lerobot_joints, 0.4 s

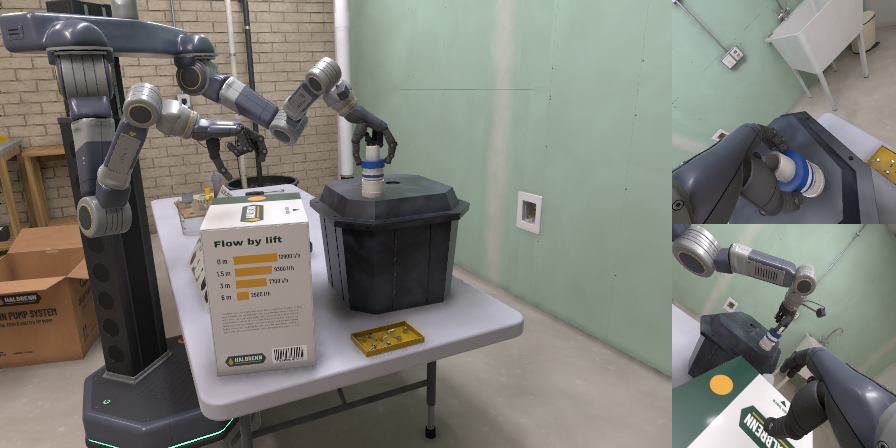R joints 43 14 -26 128 55 -91 -32, 420 -141 935, 30 29 -91, 66 63 42, 67, tips 15 6 125, 24 88 125, 7 87 125, -10 40 66, -21 39 59. L joints 8 64 -49 69 12 -98 62, 641 115 911, 1 0 -100, -87 -50 -1, 60, tips 15 -9 124, 24 -84 125, 6 -84 125, -10 -41 65, -22 -40 58. Torso joints 510. Base. Camera 986 -1081 1107, -34 90 -28, 94 34 -4
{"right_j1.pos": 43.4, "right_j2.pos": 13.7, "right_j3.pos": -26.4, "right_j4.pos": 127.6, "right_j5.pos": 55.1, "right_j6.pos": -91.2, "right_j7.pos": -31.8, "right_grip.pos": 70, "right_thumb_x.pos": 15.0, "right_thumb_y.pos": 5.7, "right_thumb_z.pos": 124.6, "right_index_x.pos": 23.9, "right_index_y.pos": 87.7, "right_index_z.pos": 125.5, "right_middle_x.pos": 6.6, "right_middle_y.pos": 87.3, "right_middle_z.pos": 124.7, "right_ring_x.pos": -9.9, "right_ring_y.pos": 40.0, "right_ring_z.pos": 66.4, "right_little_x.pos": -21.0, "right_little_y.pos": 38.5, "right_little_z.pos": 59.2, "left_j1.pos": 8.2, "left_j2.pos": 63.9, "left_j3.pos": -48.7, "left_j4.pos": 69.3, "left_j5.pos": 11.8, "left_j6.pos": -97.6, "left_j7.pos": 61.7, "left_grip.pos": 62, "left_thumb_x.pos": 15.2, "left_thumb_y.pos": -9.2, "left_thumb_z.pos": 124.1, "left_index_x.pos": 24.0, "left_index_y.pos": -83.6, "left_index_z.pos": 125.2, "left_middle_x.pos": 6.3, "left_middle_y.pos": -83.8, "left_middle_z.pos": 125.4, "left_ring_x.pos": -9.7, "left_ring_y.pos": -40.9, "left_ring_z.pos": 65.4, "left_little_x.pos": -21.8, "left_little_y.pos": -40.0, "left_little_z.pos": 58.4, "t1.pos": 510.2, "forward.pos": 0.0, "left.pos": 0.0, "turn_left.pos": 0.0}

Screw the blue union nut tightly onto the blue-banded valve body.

{"right_j1.pos": 43.4, "right_j2.pos": 13.6, "right_j3.pos": -26.4, "right_j4.pos": 127.6, "right_j5.pos": 55.1, "right_j6.pos": -91.2, "right_j7.pos": -31.8, "right_grip.pos": 70, "right_thumb_x.pos": 15.9, "right_thumb_y.pos": 4.9, "right_thumb_z.pos": 123.8, "right_index_x.pos": 23.9, "right_index_y.pos": 87.4, "right_index_z.pos": 126.0, "right_middle_x.pos": 6.1, "right_middle_y.pos": 87.2, "right_middle_z.pos": 124.4, "right_ring_x.pos": -10.0, "right_ring_y.pos": 40.0, "right_ring_z.pos": 66.2, "right_little_x.pos": -20.7, "right_little_y.pos": 38.6, "right_little_z.pos": 59.2, "left_j1.pos": 6.5, "left_j2.pos": 64.5, "left_j3.pos": -48.4, "left_j4.pos": 67.4, "left_j5.pos": 10.4, "left_j6.pos": -99.8, "left_j7.pos": 65.0, "left_grip.pos": 42, "left_thumb_x.pos": 15.1, "left_thumb_y.pos": -16.0, "left_thumb_z.pos": 124.2, "left_index_x.pos": 23.0, "left_index_y.pos": -80.4, "left_index_z.pos": 125.2, "left_middle_x.pos": 6.3, "left_middle_y.pos": -80.9, "left_middle_z.pos": 125.2, "left_ring_x.pos": -9.7, "left_ring_y.pos": -40.4, "left_ring_z.pos": 63.0, "left_little_x.pos": -21.3, "left_little_y.pos": -39.5, "left_little_z.pos": 57.2, "t1.pos": 510.2, "forward.pos": -0.2, "left.pos": 0.1, "turn_left.pos": 0.0}
